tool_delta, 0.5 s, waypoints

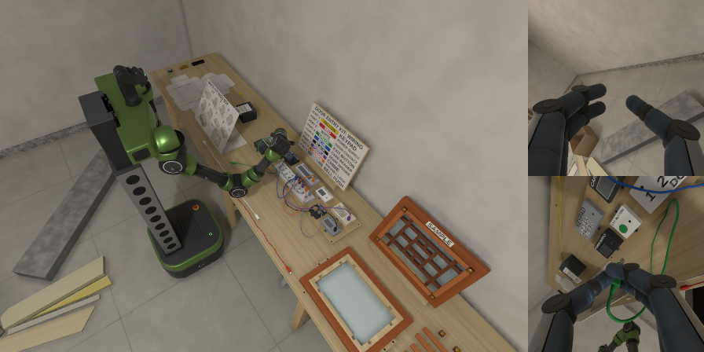R 57 1110 1101, -18 84 52, -29 46 -84, 0, tips 0 -12 145, 12 -2 143, -12 10 146. L -982 1122 1660, -96 25 10, 25 72 64, 22, tips 0 20 145, 12 -20 147, -12 -19 147. Base. Camera 1360, 0 79 62, 100 0 0

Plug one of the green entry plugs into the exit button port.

R530506625488465509500t500522488i500491494m500473485 L500500500500500500499t500499500i500499500m500499500 B500500500
